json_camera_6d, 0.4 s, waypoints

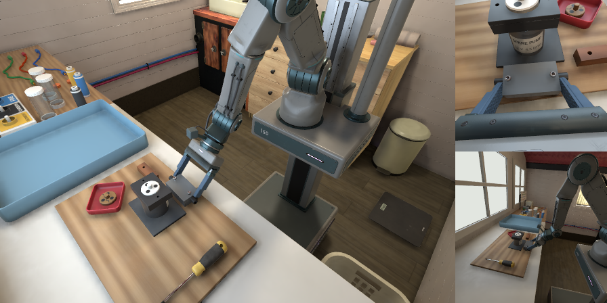R -118 94 756, -52 84 12, -67 -49 55, 93. Camera 616, 0 -74 -67
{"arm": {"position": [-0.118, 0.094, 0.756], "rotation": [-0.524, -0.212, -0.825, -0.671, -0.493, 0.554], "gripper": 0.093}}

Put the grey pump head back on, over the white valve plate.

{"arm": {"position": [-0.119, 0.078, 0.741], "rotation": [-0.520, -0.210, -0.828, -0.677, -0.489, 0.550], "gripper": 0.083}}
